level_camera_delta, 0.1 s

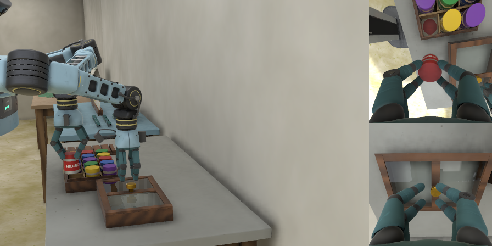R -166 402 1307, -1 100 0, -26 0 97, 20, tips 19 -18 131, 19 18 131, -19 18 131, -19 -18 131. L -345 357 1388, 1 100 -1, 99 -1 10, 26, tips 19 20 130, 19 -22 131, -19 -21 131, -19 19 131. Base. Camera 502, 0 19 98, 100 1 0

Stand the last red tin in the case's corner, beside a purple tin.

R506510513501500499501t500500500i500501500m500501500r500499500 L493498563501486501486t499488496i500519493m500521492r500481492 B500500500
